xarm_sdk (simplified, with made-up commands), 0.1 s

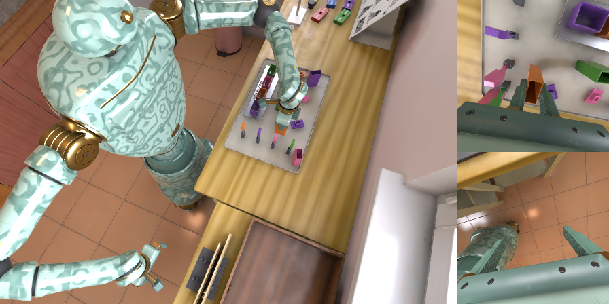R 309 -450 794, 0 0 -100, 0 -100 0, 110. L 519 199 879, 1 0 -100, -7 100 -1, 23. Base. Camera 575 -253 1696, -22 30 -93, 89 44 -7
right.set_servo_cartesian([309.4, -450.4, 794.1, -180.0, 0.0, 0.0])
right.set_gripper_position(850)
left.set_servo_cartesian([518.5, 198.8, 878.8, -179.7, 0.7, -175.9])
left.set_gripper_position(181)
base.move(0.0, 0.0, 0.0)

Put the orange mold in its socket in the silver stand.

right.set_servo_cartesian([309.3, -450.4, 794.1, -180.0, 0.0, 0.0])
left.set_servo_cartesian([505.4, 211.2, 888.3, -179.7, 0.6, -185.4])
left.set_gripper_position(161)
base.move(-0.1, 0.1, 0.0)
